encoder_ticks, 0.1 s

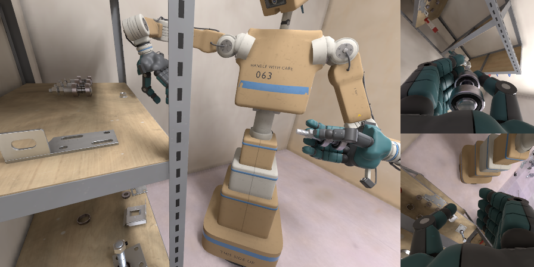R joints -2 99 108 118 -91 -73, 324 -445 471, -21 29 -93, 3 96 30, 52, tips 0 -40 180, 43 38 183, 14 38 183, -14 38 183, -43 38 183. L joints 7 27 98 121 -77 156, 451 121 448, 11 -99 9, 81 14 57, 18, tips 0 26 178, 43 -18 184, 14 -18 184, -14 -18 184, -43 -18 184. Torso joints 515. Camera 1021 -76 648, -88 -25 -40, -30 95 7
2028,3177,3282,3390,1014,1213,52,0,-40,180,43,38,183,14,38,183,-14,38,183,-43,38,183,2126,2360,3161,3420,1168,3827,18,0,26,178,43,-18,184,14,-18,184,-14,-18,184,-43,-18,184,515

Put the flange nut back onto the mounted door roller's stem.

2067,3219,3222,3376,1019,1305,53,0,-40,180,43,38,184,14,38,183,-14,38,183,-43,38,183,2127,2362,3165,3417,1170,3832,3,0,17,175,43,-11,181,14,-13,182,-14,-13,182,-43,-11,181,515
